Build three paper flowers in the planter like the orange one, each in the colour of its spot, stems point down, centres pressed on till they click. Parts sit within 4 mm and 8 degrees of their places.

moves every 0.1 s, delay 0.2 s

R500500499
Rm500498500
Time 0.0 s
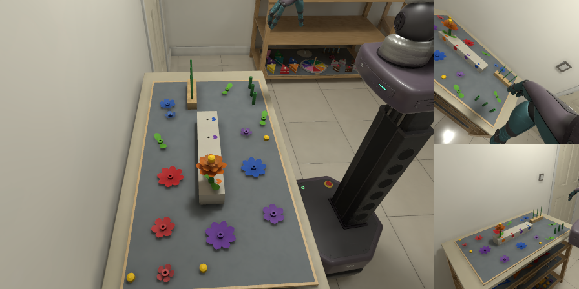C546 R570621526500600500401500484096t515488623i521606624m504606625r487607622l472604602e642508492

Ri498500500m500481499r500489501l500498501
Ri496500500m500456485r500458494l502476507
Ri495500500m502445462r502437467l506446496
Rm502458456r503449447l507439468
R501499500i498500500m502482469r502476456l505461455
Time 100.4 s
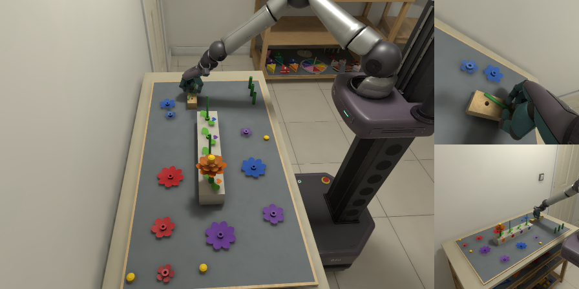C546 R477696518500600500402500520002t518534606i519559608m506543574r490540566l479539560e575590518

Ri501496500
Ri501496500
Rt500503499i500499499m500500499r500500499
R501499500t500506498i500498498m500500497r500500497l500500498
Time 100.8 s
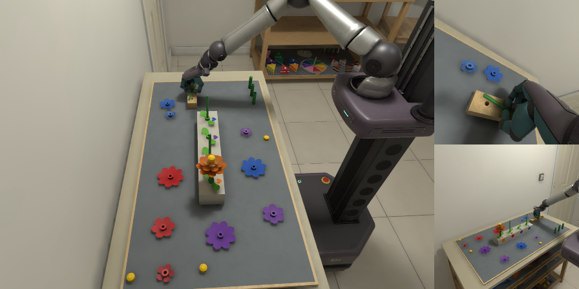C546 R477696518500600500402500520001t518532606i519553608m506543574r490540566l479539560e575590518

hold
R501499500t500504499m500500497r500500497l501500497
Ri501496498m500500497r500500497
Rm500500497l501501497
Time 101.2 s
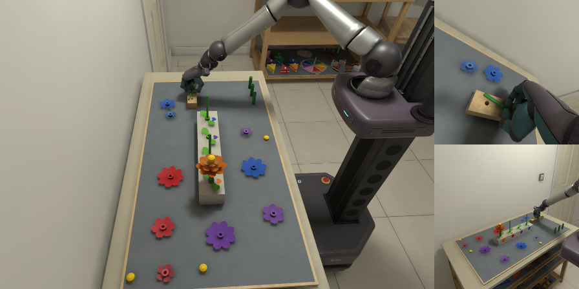C546 R477696518500600500402500520000t518535605i519553607m507544572r490540564l479539558e575590518

R501500499m500500497r500500497
hold
Ri500497498m500500497r499501498l500500498
hold
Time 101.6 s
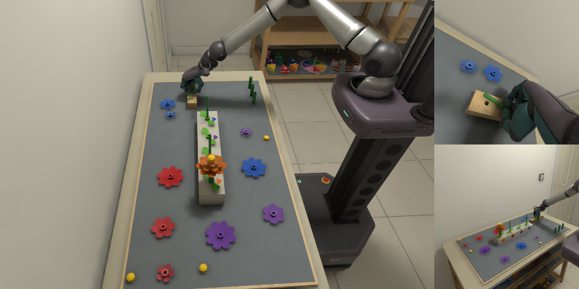C546 R477696518500600500402500520000t518535606i519553607m507544567r490540560l479540554e575590518

hold
Rm500501499r500501499l500501499
R501498500
R501496500t500502499i501497499r500501499
R501492500
R501489500m500500501l500500501
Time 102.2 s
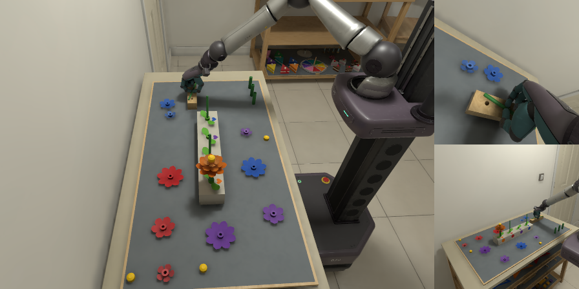C546 R477696518500600500402500520000t518535606i519553607m507544565r490541558l479541553e575590518

R501488500i500497498r500500501
R501489500t500502500
R501492499
hold
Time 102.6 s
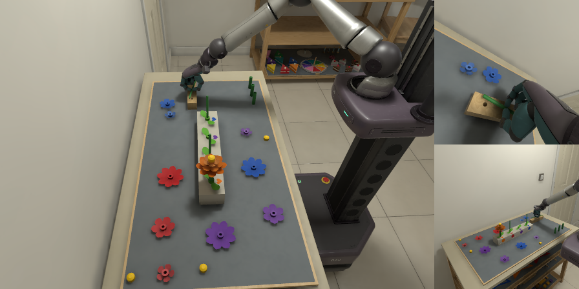C546 R477692518500600500402500520000t518535606i519553608m507545566r490542558l478541553e577588519

hold
hold
R500494500
R501490500500501500500
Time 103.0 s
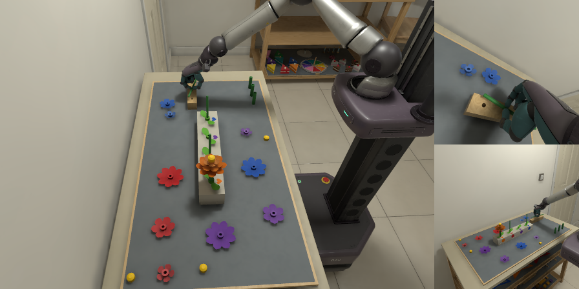C546 R477691518500600500402500520000t518535606i519553608m507545566r490542559l478541553e577588519

R503486500500504500500m500499501
R507486500500508500500r500500501
R510488501500513500500
R512492502500517500500
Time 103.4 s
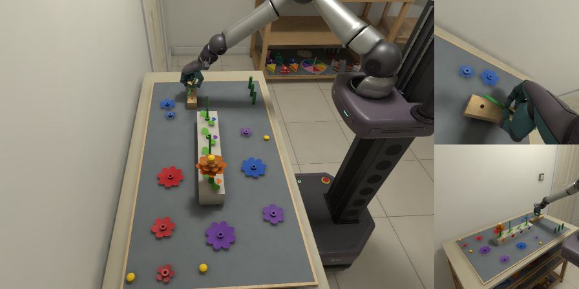C546 R477688518500600500402500522000t518535607i519553608m507544566r490542559l478541553e578586518

R514495503500520500500
R515497504501522500500e488478464
R516498504501523500500e488482465
R515500504500523500500e489487470
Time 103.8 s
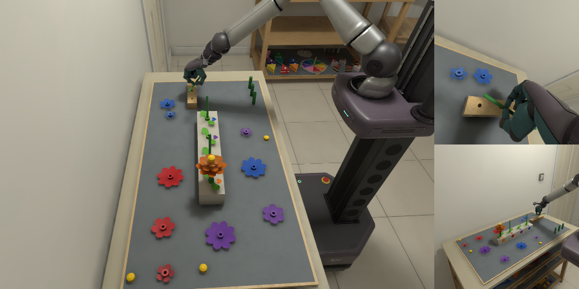C546 R481685519500600500408500540000t518535607i519553608m507543567r490542560l478541554e576577510

R515501504500523500500e491492476
R516503504500523500500
R516503504501523500500
R516503504500523500500
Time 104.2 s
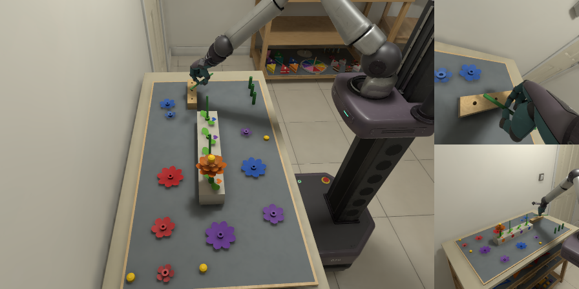C546 R487686521500600500426500567000t518535607i519553608m507543567r490542560l478541554e571571497

R516504503500523500500
R516504504500523500500
R516505504500523499500
R515505504500522499500
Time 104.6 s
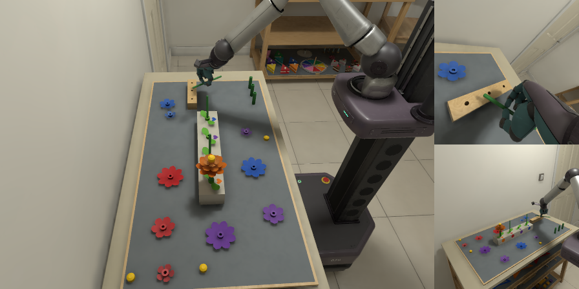C546 R492687522500600500445500584000t518535607i519553608m507543567r490542560l478541554e570571493

R515506504500522500500
R516506504501523500500
R516507504500523500500
R516507503500523500500
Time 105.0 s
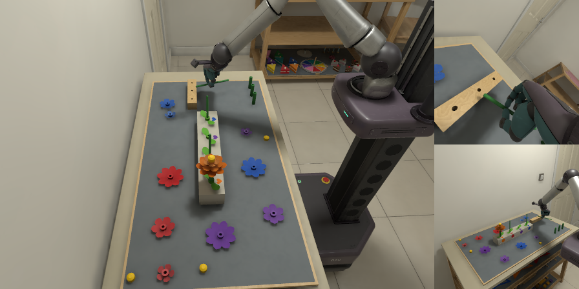C546 R498689524500600500475500597000t518535607i519553608m507543567r490542560l478541554e567573491

R515507504500522500500
R516508504500523499500
R516509504500523499500
R515510504500523500500
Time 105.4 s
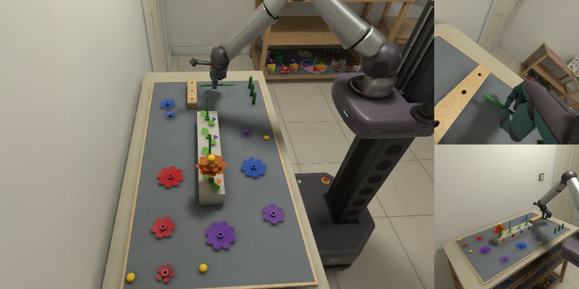C546 R503692525499600500503500600000t518535607i519553608m507543567r490542560l478541554e565576490

R515511504500522500500
R515512504500521500500
R513512503500519500500e492514500
R511512503500516500500
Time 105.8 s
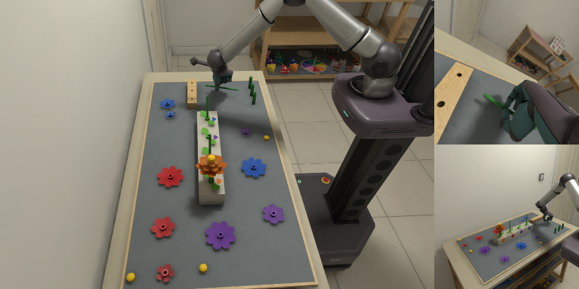C546 R508696527500600500532500595000t518535607i519553608m507543567r490542560l478541554e562581492

R508512502500511500500
R506512501500508499500
R504508500
R502504500
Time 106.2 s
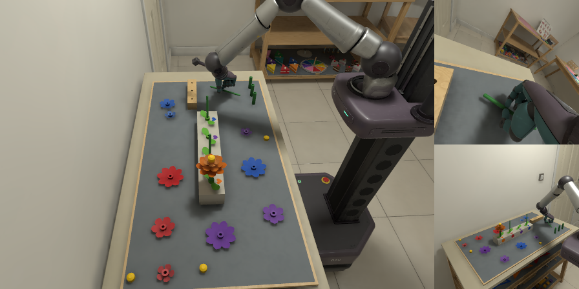C546 R512701528500600500549500587000t518535607i519553608m507543567r490542560l478541554e560585492

hold
hold
hold
hold
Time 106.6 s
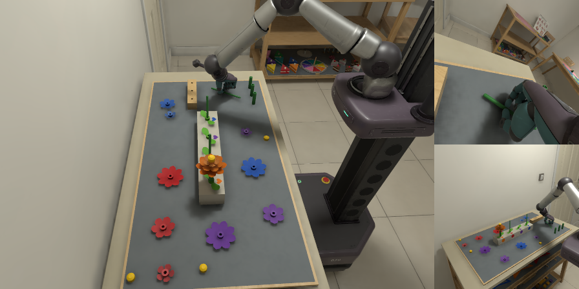C546 R512702528501600500551500586000t518535607i519553608m507543567r490542560l478541554e560586492

R501500500500500501500
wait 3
R501500500
R501503500
R501505500
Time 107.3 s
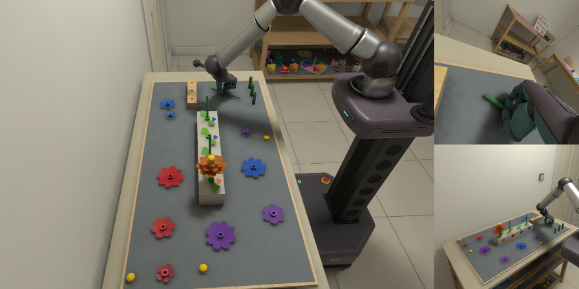C546 R512703528500600500551500586000t518535607i519553608m507543567r490542560l478541554e560586492

R501506500
hold
hold
R501499500
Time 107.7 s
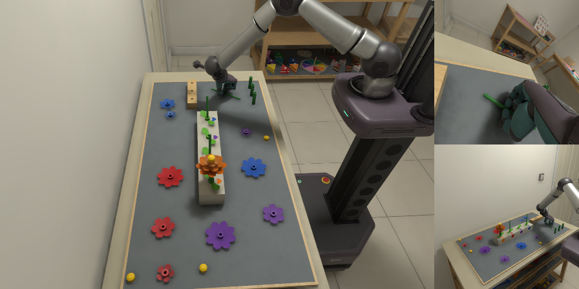C546 R513704528500600500551500586000t518535607i519553608m507543567r490542560l478541554e559587492

hold
hold
hold
hold
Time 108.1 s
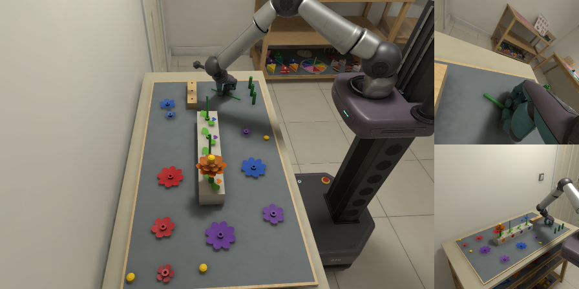C546 R513704528500600500551500586000t518535606i519553607m507543567r490542560l478541554e559587492

hold
Rt499501499i500499499
Rt500501500i500499500
Rt500498500i500501500
Rt500496501i499504500
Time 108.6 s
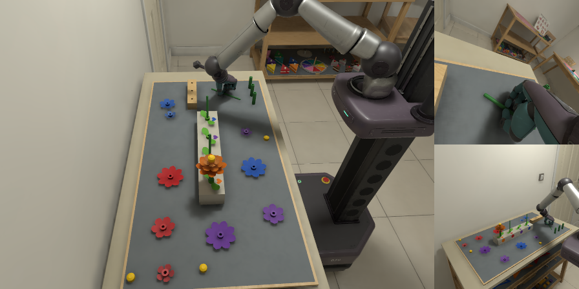C546 R513704528500600500551500586000t517535606i519553608m507543567r490542560l478541554e559587492

Rt500494501i499510500m500500501r500500501l500500501
Rt500494500i499510500m500499503r500499503l500499502
Rt500498499m500500505r500499504l501498503
Rm500500505r500498503l501498503
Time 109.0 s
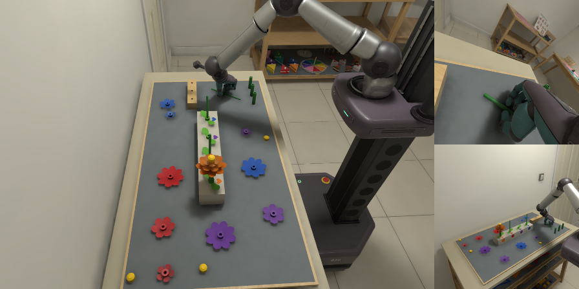C546 R513704528500600500551500586009t517529607i518562608m507543568r490541561l478540554e559587492

Rt500502500m499501504r500500502l501499503
R501499499r500500502l500500502
R501497499m500500502
R501494499l500500501
R500491500500499500500m500500501r500500501
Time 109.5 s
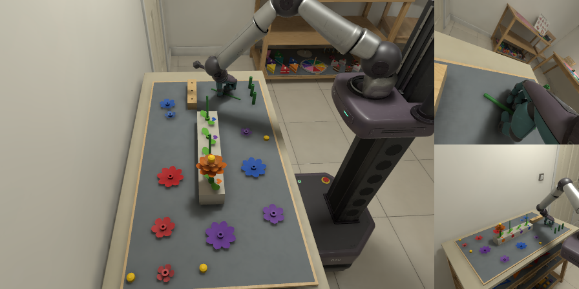C546 R513704528500600500551500586010t517529606i518564608m506544573r490540565l479539558e559587492

R500489500500495500500l500500501
R500489501500491500500
R499490501500486500500
R499492501500481500500
